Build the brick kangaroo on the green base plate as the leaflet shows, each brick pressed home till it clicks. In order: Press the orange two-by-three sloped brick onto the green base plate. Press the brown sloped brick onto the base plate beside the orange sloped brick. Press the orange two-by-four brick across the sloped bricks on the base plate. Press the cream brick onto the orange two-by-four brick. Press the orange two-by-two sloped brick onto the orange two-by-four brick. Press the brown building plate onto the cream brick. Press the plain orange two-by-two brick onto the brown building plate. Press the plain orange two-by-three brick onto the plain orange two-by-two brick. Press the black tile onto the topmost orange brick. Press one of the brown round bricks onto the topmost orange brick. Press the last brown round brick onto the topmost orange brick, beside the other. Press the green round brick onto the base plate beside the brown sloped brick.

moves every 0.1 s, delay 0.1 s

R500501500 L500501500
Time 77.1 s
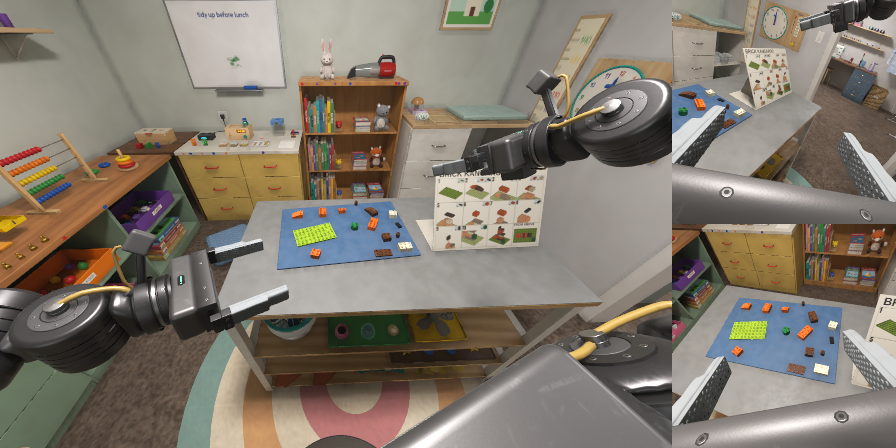C540 R561549360461553575586493550110e644519282 L476570310584513552553493416110e365592256

B504500500
B515500500
B529500500
B542500500
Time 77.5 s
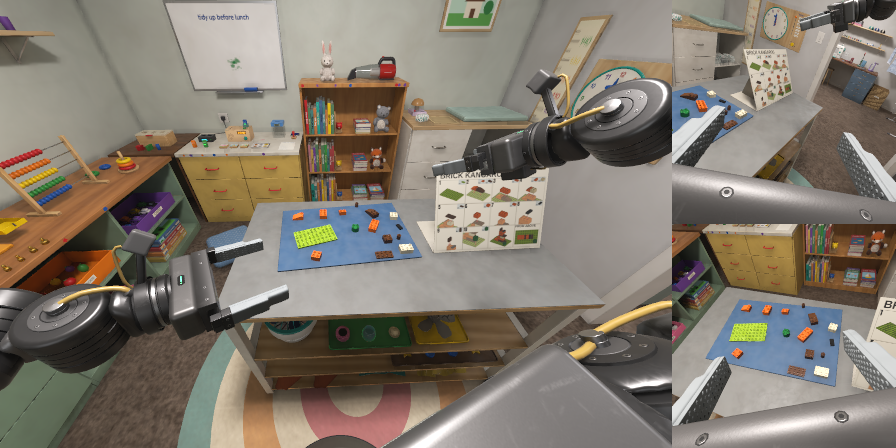C540 R561549360461553575586493550110e644519282 L476569310584513552553494416110e365592257

B551500500
B557500500
B560500500
B557500500
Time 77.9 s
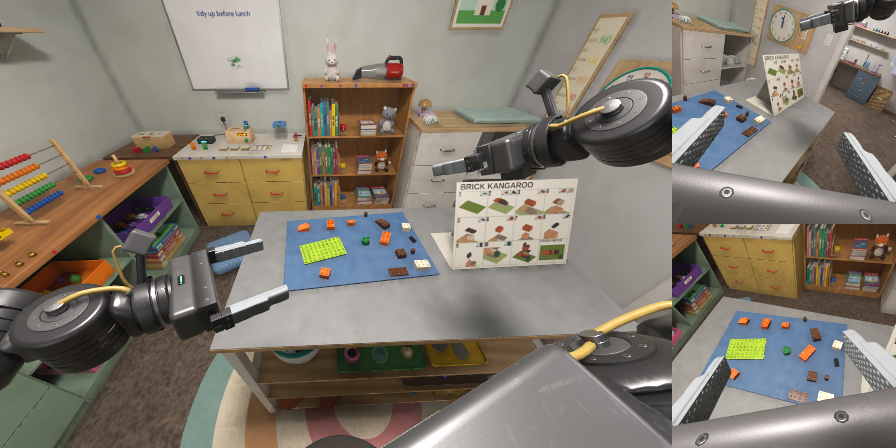C540 R561549360461553575586493550110e645519279 L476570310584513552553493416110e367591253

B550500500
B542500500
B530500500
B516500500
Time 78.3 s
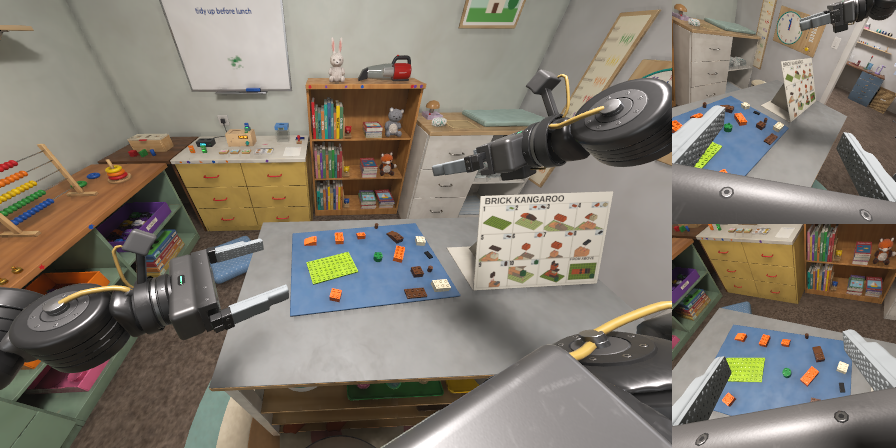C540 R561549360461554575586493550110e645519279 L476570310584513552553493416110e366591254

hold
hold
hold
hold
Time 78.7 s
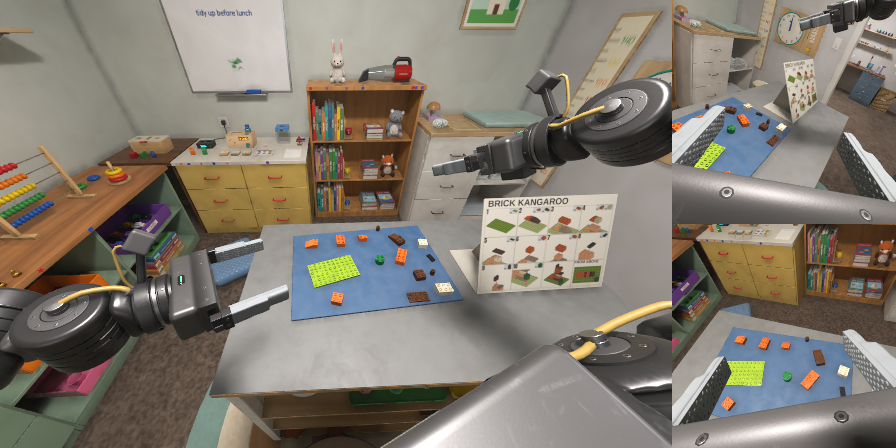C540 R561549360461553575586493550110e644519282 L476570310584513552553493416110e365592257

hold
hold
hold
hold
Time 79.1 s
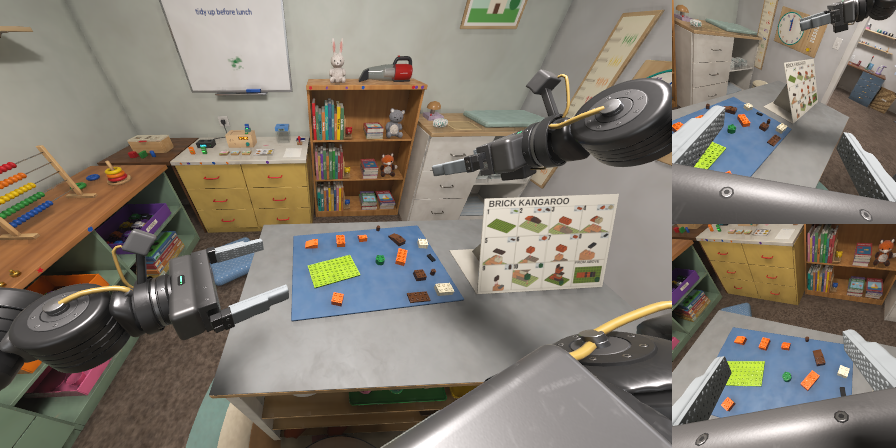C540 R561549360461554575586493550110e644519282 L476570310584513552553493416110e365591256

R500501500
R500503503499500501500
R501504507498499503500
R503506511497498505500
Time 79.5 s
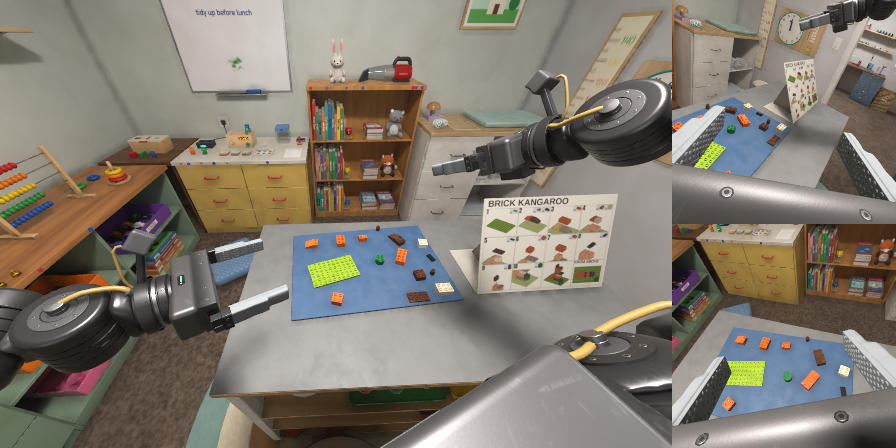C540 R561550361460554574586494550110e644519282 L476570310584513552553493416110e365592256

R504509516496498506500e505519510
R504513521494497507500e504521513
R503518526493495509500e504529517
R500523530493494510500e503537523
